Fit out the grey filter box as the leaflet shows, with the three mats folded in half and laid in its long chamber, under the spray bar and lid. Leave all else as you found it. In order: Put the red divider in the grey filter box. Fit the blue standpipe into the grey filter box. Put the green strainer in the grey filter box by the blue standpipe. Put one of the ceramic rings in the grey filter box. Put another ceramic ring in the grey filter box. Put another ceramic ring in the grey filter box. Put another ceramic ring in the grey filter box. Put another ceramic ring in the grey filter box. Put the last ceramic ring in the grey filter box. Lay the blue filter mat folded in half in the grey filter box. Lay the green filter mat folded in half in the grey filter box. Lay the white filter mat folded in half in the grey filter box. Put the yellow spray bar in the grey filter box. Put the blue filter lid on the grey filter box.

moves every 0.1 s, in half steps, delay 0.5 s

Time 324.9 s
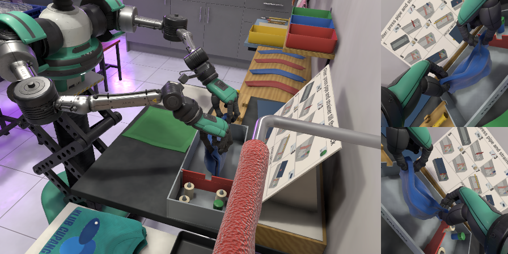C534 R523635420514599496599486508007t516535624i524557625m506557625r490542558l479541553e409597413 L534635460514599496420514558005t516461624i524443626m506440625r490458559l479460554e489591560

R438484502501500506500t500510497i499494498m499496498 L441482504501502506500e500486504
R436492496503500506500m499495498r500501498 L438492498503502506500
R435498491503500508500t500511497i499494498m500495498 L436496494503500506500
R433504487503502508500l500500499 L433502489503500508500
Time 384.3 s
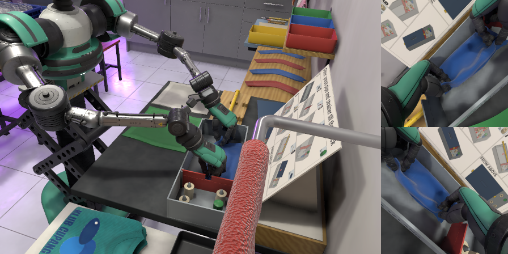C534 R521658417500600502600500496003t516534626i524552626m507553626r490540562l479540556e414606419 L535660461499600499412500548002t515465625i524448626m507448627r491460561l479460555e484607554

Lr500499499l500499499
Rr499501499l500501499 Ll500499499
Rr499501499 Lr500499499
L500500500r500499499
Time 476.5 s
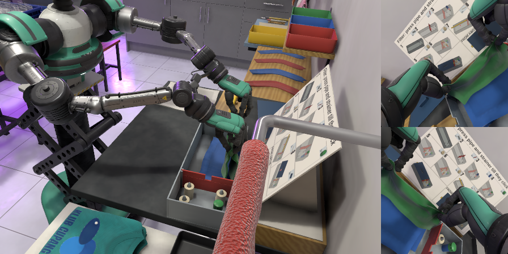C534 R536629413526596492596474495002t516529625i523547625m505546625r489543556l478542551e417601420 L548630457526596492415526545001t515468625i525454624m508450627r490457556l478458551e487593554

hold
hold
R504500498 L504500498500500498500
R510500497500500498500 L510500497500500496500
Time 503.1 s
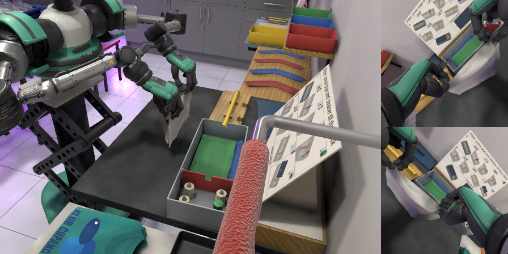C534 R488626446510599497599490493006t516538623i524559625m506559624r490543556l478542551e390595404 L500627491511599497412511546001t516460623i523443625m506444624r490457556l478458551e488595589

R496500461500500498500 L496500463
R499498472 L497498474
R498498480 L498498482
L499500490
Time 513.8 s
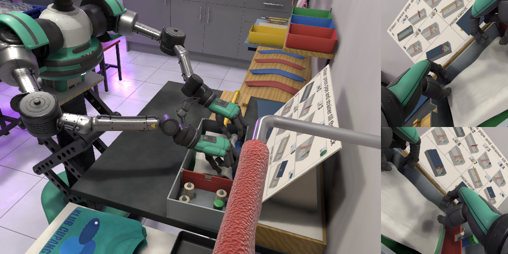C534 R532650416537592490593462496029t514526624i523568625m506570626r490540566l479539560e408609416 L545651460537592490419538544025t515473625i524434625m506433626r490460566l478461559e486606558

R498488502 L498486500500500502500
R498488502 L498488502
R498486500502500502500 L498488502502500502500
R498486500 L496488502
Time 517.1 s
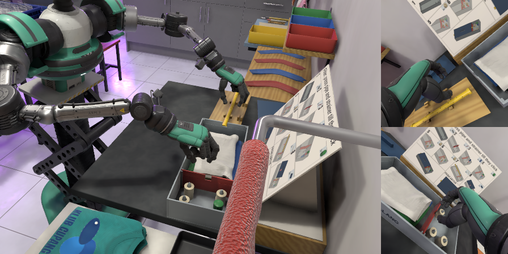C534 R511633405527596498596473495028t515525625i523568625m506568625r490540566l479539560e392600405 L546638496512599495408513537040t515481624i524426625m507426625r490460566l478461559e488597587

R456502476502502504500e465490492 L510532559503494506500
R458502476502502504500 L507540549501496506500
R466500481 L505540535501496506500
R475502485500500504500 L504534522
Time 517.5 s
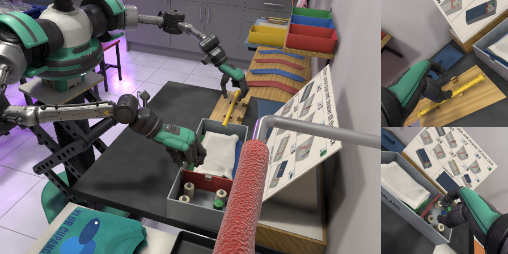C534 R502632400524597499597476495028t515525625i523568625m506568625r490540566l479539560e385599403 L548641511506600497406506533040t515481624i524426625m507426625r490460566l478461559e486597597

R487500493 L501520510
L500508504
hold
hold
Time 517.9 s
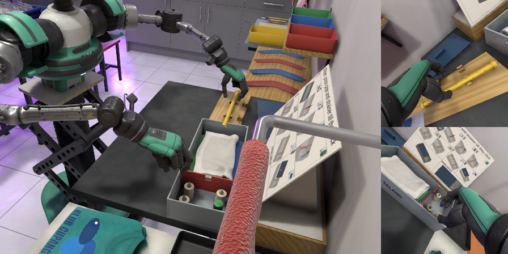C534 R493633395521598499597479494028t515525625i523568625m506568625r490540566l479539560e377597401 L550648523501600500405501530040t515481624i524426625m507426625r490460566l478461559e483598604

R500500500
L500498500
hold
L500502500
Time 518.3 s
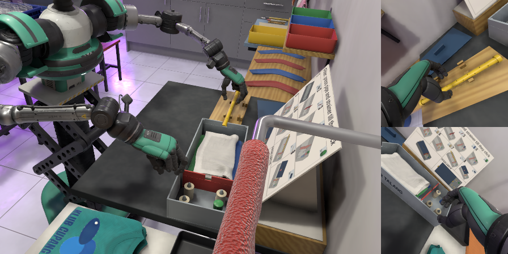C534 R491633394520598498598480494028t515525625i523568625m506568625r490540566l479539560e374596401 L550652525500600500404500529040t515481624i524426625m507426625r490460566l478461559e482599605

L500508500
L498512498
L498512498
L500512500e502496498
L500512500
L500512500
L500512498
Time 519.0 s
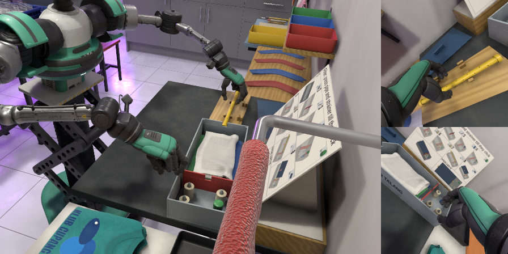C534 R491633394520598498598480494028t515525625i523568625m506568625r490540566l479539560e374596401 L550653525500600500404500529040t515481624i524426625m507426625r490460566l478461559e482599605

L500512500
L500510500
L500512500
L500512498
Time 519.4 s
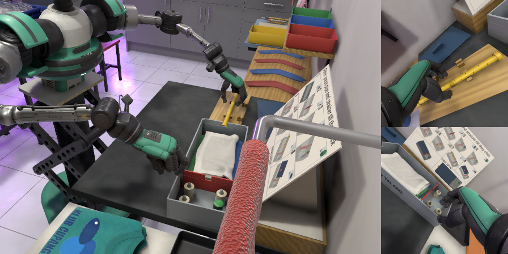C534 R491633394520598498598480494028t515525625i523568625m506568625r490540566l479539560e374596401 L550655525500600500404500529040t515481624i524426625m507426625r490460566l478461559e482599605

L498512498500502500500
L498510498
L500510500
hold
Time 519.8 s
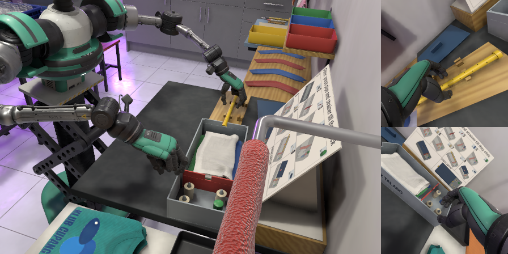C534 R491633394520598498598480494028t515525625i523568625m506568625r490540566l479539560e374596401 L550658525500600500404500529040t515481624i524426625m507426625r490460566l478461559e482600604

hold
hold
Lt500495500i500503500m500503500
Lt500494500i500504500m500504500
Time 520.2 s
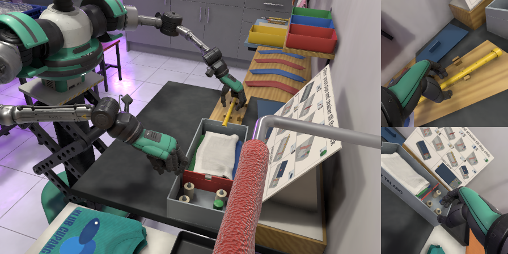C534 R491633394520598498598480494028t515525625i523568625m506568625r490540566l479539560e374596401 L550660524500600500405500530040t515481624i524426625m507426625r490460566l478461559e482601604

Lt500494500i500504500m500504500
Lt500495500i500504500m500504500
Lt500496500i500504500m500504500
Lt500496500i500504500m500504500
Lt500496500i500504500m500504500
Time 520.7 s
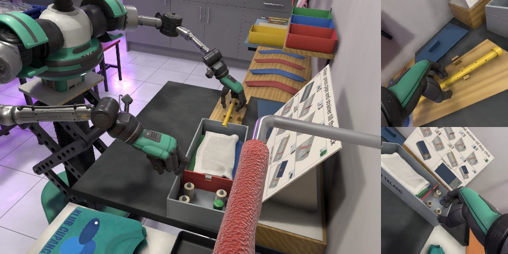C534 R491633394520598498598480494028t515525625i523568625m506568625r490540566l479539560e374596401 L550661524500600500405500530036t515478625i524427625m507427625r490460566l478461559e482601604

Lt500496500i500504500m500504500
Lt500496500i500504500m500504500
Lt500495500i500504500m500504500
Lt500495500i500504500m500504500
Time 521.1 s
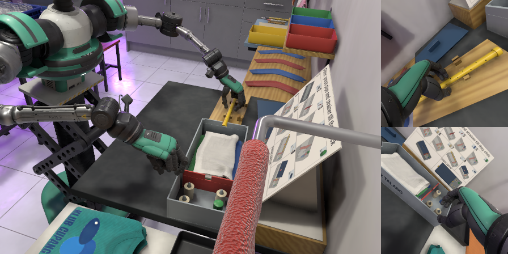C534 R491633394520598498598480494028t515525625i523568625m506568625r490540566l479539560e374596401 L550661524500600500405500530026t515473625i524432625m507432625r490460566l478461559e482601604

Lt500500499m499500500
Lt501493498i500503499m499503499r500500499
Lt501484495i499506498m499507497r500500497l501499498
Lt502476491i498510496m500511495
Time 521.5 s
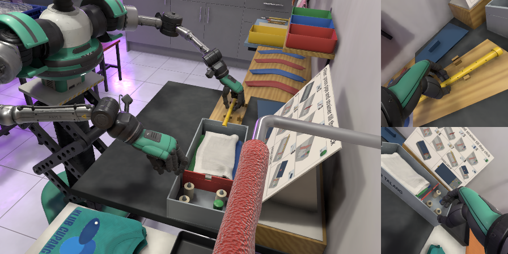C534 R491633394520598498598480494028t515525625i523568625m506568625r490540566l479539560e374596401 L550661524500600500405500530016t515468625i524437625m507437625r490460566l478461559e482601604

Lr500500497l501499497
Li498511496m500511495r500500497
Lr500500497l500500498
Lr500500497l500500498
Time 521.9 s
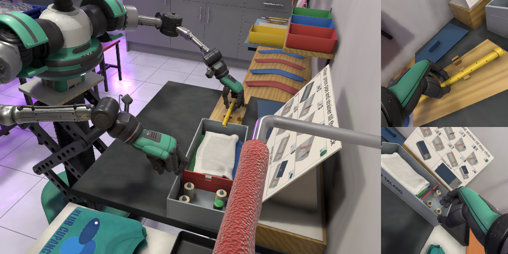C534 R491633394520598498598480494028t515525625i523568625m506568625r490540566l479539560e374596401 L550661524500600500405500530012t515466624i524439625m506439625r490460566l478461559e482601604

hold
Lr500499497l500499498
hold
hold
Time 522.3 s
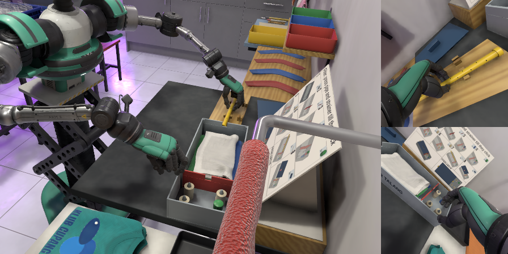C534 R491633394520598498598480494028t515525625i523568625m506568625r490540566l479539560e374596401 L550661524500600500405500530010t515464624i523439625m507439625r490460562l479460556e482601604

Lr500499498l500499498
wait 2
L500496500r500498499
L500490500
L498484500
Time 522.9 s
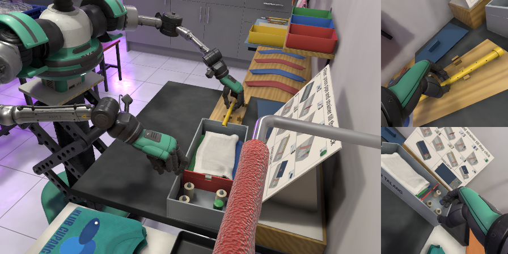C534 R491633394520598498598480494028t515525625i523568625m506568625r490540566l479539560e374596401 L550661524500600500405500530010t515464624i523439625m507439625r490459557l478459552e482601604

L498480500
L500474500
L500468500
L500460500
L500458500
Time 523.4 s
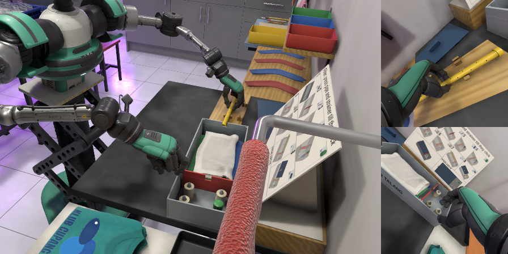C534 R491633394520598498598480494028t515525625i523568625m506568625r490540566l479539560e374596401 L550660524500600500405500530010t515464624i523439625m507439625r490457556l478458551e482601604

L500470500
hold
hold
hold
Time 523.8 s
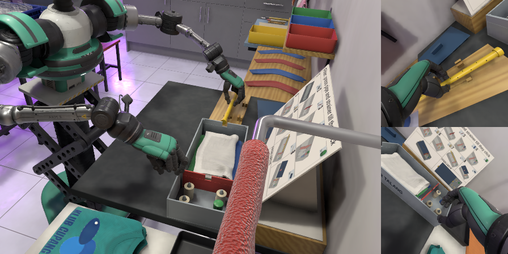C534 R491633394520598498598480494028t515525625i523568625m506568625r490540566l479539560e374596401 L550653524500600500405500530010t515464624i523439625m507439625r490457556l478458551e482599604

L498490500
L498478498
L497468494
L495464485
L493464473
